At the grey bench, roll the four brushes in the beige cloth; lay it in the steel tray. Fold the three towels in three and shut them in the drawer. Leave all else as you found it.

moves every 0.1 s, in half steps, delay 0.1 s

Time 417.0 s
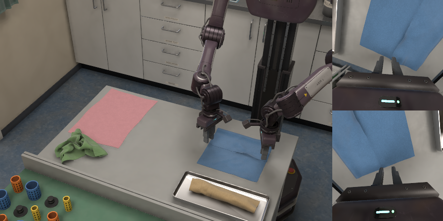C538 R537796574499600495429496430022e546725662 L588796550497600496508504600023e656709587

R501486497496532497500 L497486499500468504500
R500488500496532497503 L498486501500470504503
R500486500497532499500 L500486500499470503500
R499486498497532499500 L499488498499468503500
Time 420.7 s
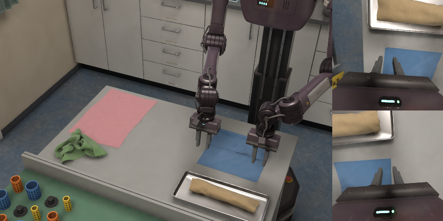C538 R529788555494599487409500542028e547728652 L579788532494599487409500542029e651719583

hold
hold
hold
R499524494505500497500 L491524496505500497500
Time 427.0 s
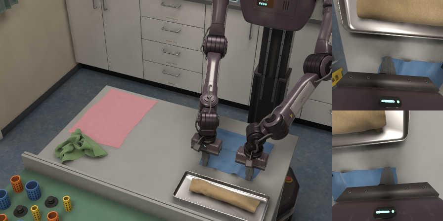C538 R532806549498600497409500542000e545722636 L572806530498600497409500542000e633711578

R495502507 L511502499
R493502508 L512502498
R493504508 L513502499
R492504507 L513502499
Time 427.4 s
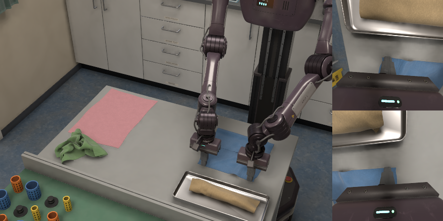C538 R530806550498600497409500542000e545722637 L573806529498600497409500542000e635712578

R492502507 L514502497
R492504507 L512502498
R495504507 L511502499
R497504506
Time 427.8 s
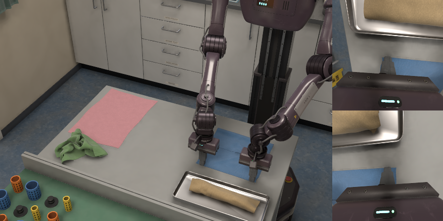C538 R529806550498600497409500542000e545723637 L575806528498600497409500542000e636712578

hold
hold
R497492506500490500510 L508492502499514498509
R497480506501478502514 L508484502499526498514
R498476505501470502500 L505482504499530498500
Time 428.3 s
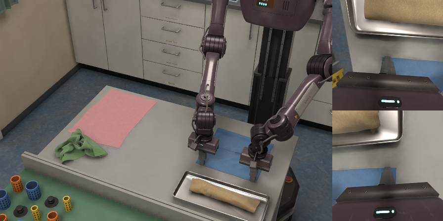C538 R529806551499600497408500540000e544723638 L576806528498600497411500545000e637712577

R501482506502470499520 L505484504499530498520
R499490507502472499500 L506488506499528498500
R500494504500472500506 L503492505500528500506
R501496506501470502500 L501494506502530499500
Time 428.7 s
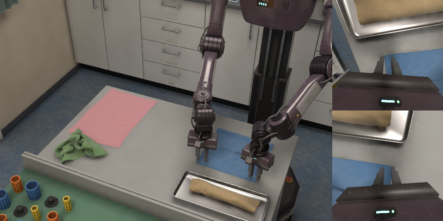C538 R528802552499600498402500518020e543723639 L576803528499600496423501564020e639712576

R502494508501470502506 L504494507502530499506
R500494509500470500500 L503496510502530499500
R503496510502470499506 L505496509499530498506
R503498510502470499500 L503496510499530498500
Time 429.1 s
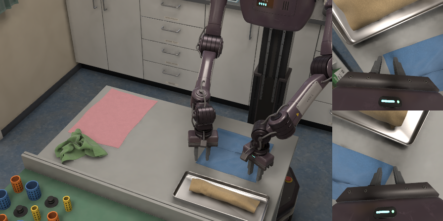C538 R528801553499600498400499496032e541724640 L577802529499600498440501580032e639710575

R504498511500472500506 L503496510500528500506
R504498511500472500500 L503496510502528499500
R504498511501472502500 L504496511502528499500
R502498508501482502500 L502498508500516500500
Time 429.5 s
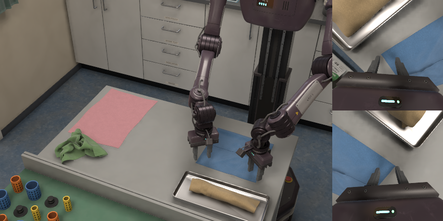C538 R529801555500600498404499474044e540724642 L577802531499600498459501591044e640710574

hold
L502498503500500500500
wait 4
R503498501
hold
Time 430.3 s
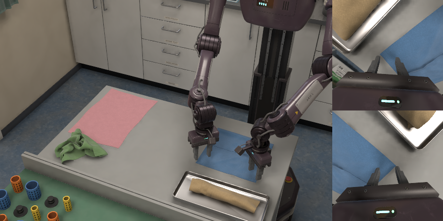C538 R529801555499600499406499466044e540724642 L577802532499600498466501594044e640710573

hold
R502498503
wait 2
R501504502 L499504503
R501510502 L497508504
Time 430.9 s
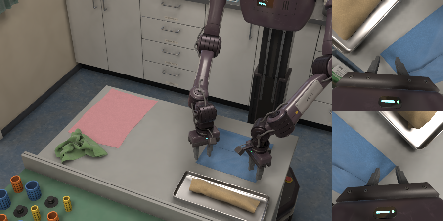C538 R529801555499600499406499466044e540724642 L577802532499600498466501594044e640710573

R499512503 L495510503
R500512504499498498500 L495510503
R502512503 L496510505
R502510503 L497508504
